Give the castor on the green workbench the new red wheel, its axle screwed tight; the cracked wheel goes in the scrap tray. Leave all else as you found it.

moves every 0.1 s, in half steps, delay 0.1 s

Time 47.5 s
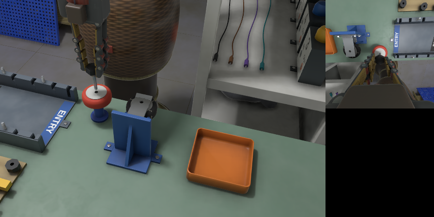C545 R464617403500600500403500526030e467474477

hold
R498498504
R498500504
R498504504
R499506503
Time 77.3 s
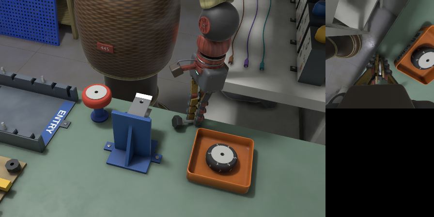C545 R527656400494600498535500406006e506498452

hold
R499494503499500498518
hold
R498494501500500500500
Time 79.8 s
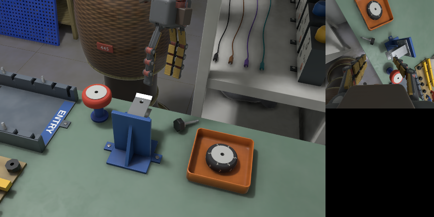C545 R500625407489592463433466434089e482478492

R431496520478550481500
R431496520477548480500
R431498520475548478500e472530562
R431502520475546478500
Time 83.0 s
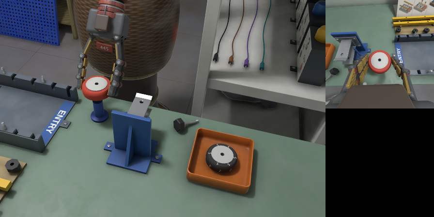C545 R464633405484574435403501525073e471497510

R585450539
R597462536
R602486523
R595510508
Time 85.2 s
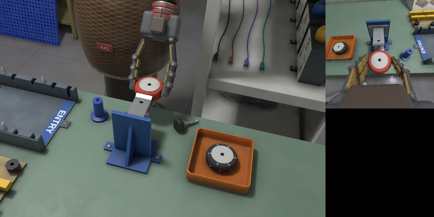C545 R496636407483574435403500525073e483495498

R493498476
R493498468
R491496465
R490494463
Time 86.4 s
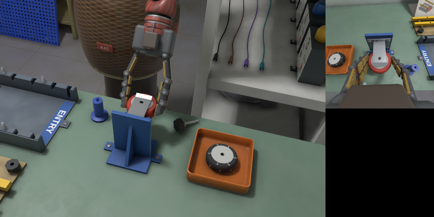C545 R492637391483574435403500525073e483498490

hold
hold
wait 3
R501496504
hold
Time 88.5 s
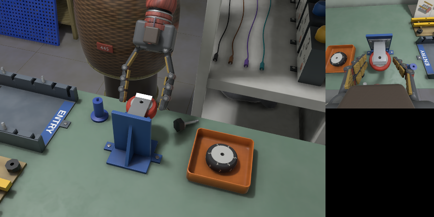C545 R493632395484575435403499522086e482494494

R515448519521466531500
R514458503527454544500
R515468494531450549500
R517470493532452544500
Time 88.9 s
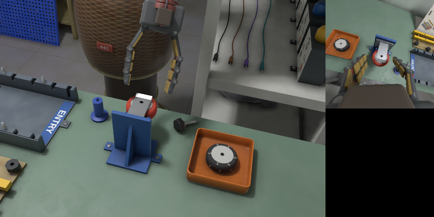C545 R496623396481581444405471490084e486480487

R518474498531454539500
R521478498532454534500
R525484498532452529500
R527490494532452526500
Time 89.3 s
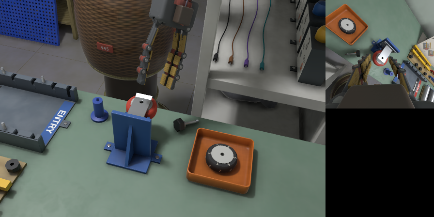C545 R501619396477587457424456452052e491473479

R526502492536450524500
R526514492538448520500
R521522495539444515500
R518526498538444510500
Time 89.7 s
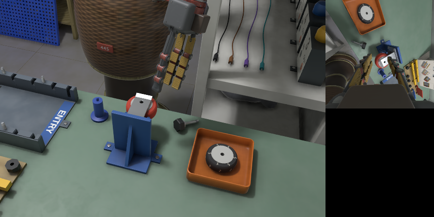C545 R506621394476593471451463421052e494473473

R513530501538442503500
R513532501537438497500
R512532499532436490500
R512534499529436485500
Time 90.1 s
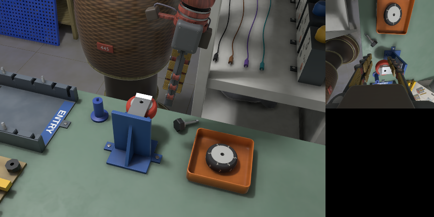C545 R509628393484598489490487401052e495478464

R508534502525438480500
R509538503516444474500
R510540500507452471500
R506534501504460478500
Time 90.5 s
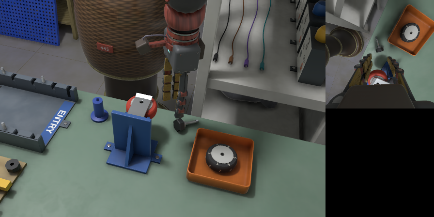C545 R512638393504600502534500406052e491485453

R504522502504468488500
R504508502501480494500
hold
R498496504500498500500
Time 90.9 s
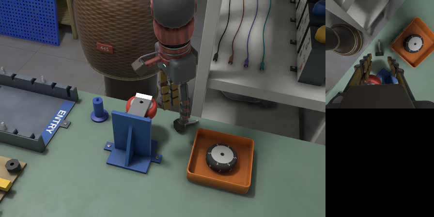C545 R513641393510599505548499412052e490488450

hold
hold
R499510503500500500495
R499522503
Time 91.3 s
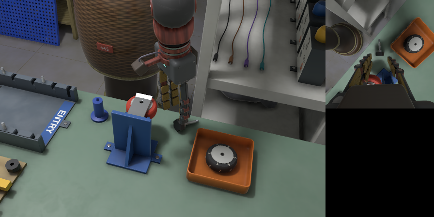C545 R513642393509599505549500413052e490488449

R501532504
R502536503
R502538506
R502534503
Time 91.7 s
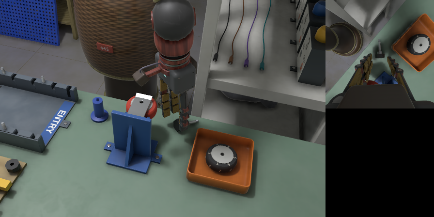C545 R513650393509599505549500413047e492493445

R502526503
R501520504499500498471
R501510504
hold
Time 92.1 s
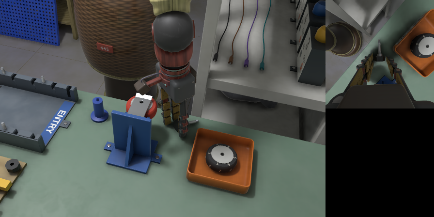C545 R514655393510599505549500413041e492496443

hold
hold
R499484503
R498466501
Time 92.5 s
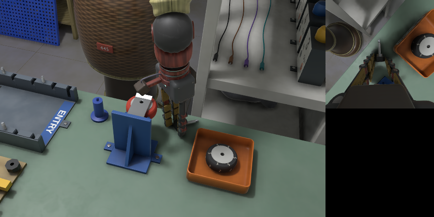C545 R514654394510599505549500413034e492496443

R498440501498498501500
R498420504494496502500
R498410501483490504500
R498410501471482507500
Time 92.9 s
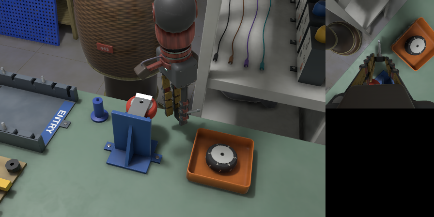C545 R514642393509600501551497414033e491489449

R499414498463476510500
R497416499460476512500
R497424499463478513500
R496432501467478512500
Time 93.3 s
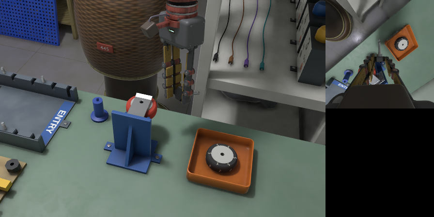C545 R513623393503596473566478428033e489473471

R496438501471480515500
R493440500471482515500
R494442502471482515500
R489442502471482517500
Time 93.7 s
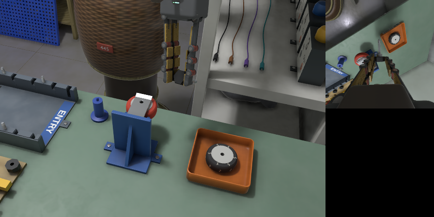C545 R512612392498589454578472444033e487469485

R487440502467482520500
R478442500466482521500e480510564
R469448501465482523500
R458468499466484525500
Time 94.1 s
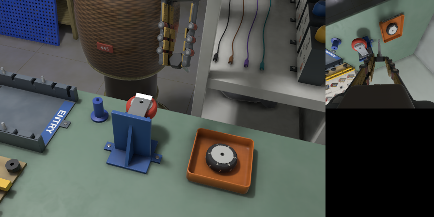C545 R508600392493575434589474462033e482470500

R447488500466486525500
R440512500465486526500
R441532501464486529500
R452548501465488531500
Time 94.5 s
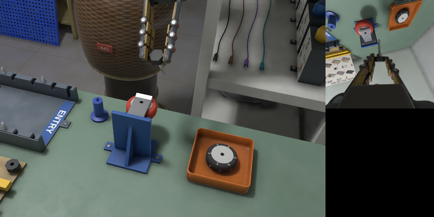C545 R496602392489554417596484477033e478481506

R467558501465490531500
R478556503472492526500
R489540505481494518500
R494520506490498509500
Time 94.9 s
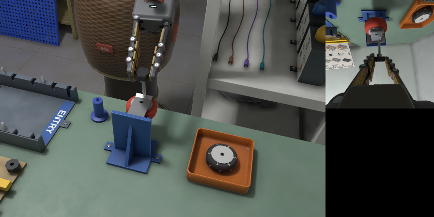C545 R492613391487534407599498485033e483495496

hold
hold
Re501508504
hold
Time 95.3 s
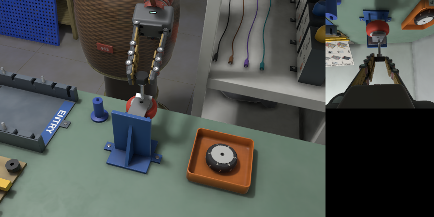C545 R492614392486532406599499485033e483496495

hold
hold
R498498501498500501500
R497502502
R497504502
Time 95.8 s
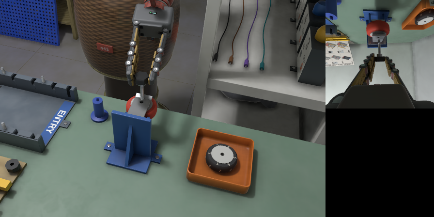C545 R492614391486532406599500485033e483497495

R498506501501500502500
R498506501
R498508501
R497508502
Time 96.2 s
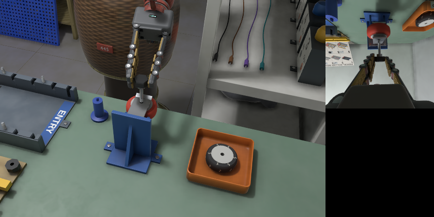C545 R492616391486532406599500485033e484498493

R498508504
R499506503
R499506503
R499508503
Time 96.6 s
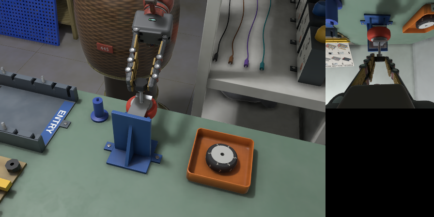C545 R492618391486532406599500485033e485499491

R498508504
R498508504
R499508503
R499508503
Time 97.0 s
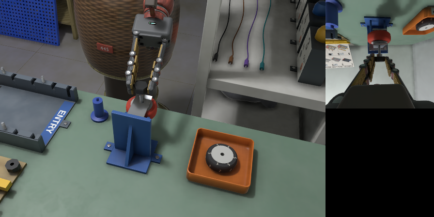C545 R491621391486532406599500485033e485501490

R498506501
R498506501
R499508503
R498508504
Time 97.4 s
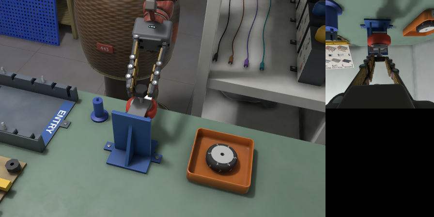C545 R491623391486532406599500485033e486503488

R498508504
R499506503e508508483
R499506503e509506482
Re509504484
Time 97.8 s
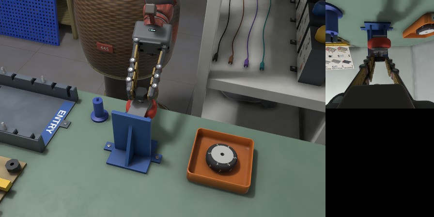C545 R492625391486532406599500485033e487504486

hold
hold
hold
R497496502499500498515
hold
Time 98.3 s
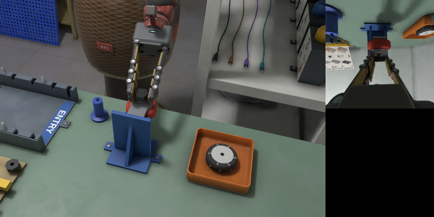C545 R492626391486532406599501485033e488505485

R498496504
hold
hold
hold
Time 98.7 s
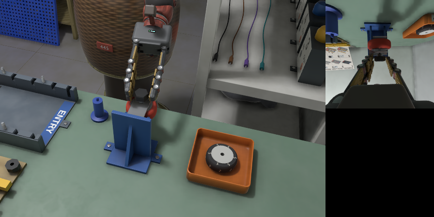C545 R491626391486532406599500485046e488505485

hold
hold
R499484503
R498470501
R497448502
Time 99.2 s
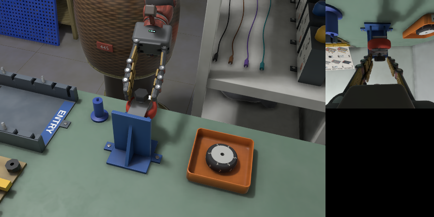C545 R492624391486532406599500485049e487503486

R491436504504504502496
R476440504516520513500
R464454507529536529500
R460468508540544531500
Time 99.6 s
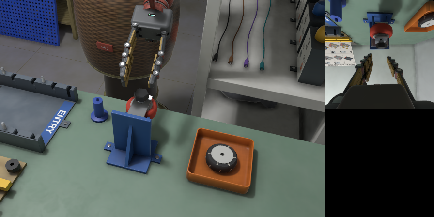C545 R488613392476538411597508477047e486491492

R456474510549546520500
R456476510554548509500
R460476512553546503500
R467478512547540495500
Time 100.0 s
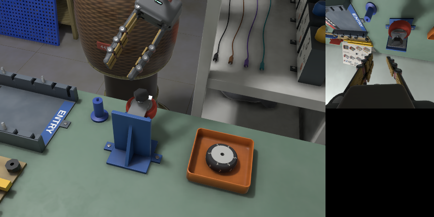C545 R479608394445560441583532455045e490480486

R482482505539532486500
R500490500532524483500
R521502495531522472500
R538512491535524452500
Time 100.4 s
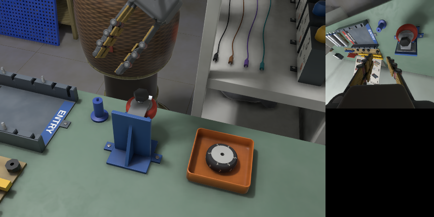C545 R477606394442575469577538448045e489477481

R549516486535528438500
R550520485524522428500
R549526486507514425500
R535522491500510442500
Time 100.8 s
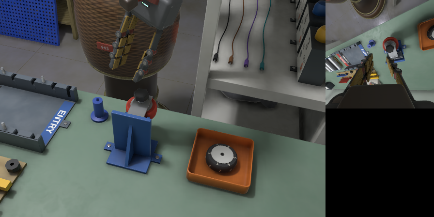C545 R488611391481598497579514440045e481476472

R518518498503510472500
R508512502506506491500
R503506501
hold
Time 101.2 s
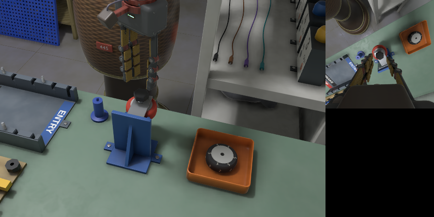C545 R492614390500600499577500436045e479477470

hold
hold
hold
R498508504
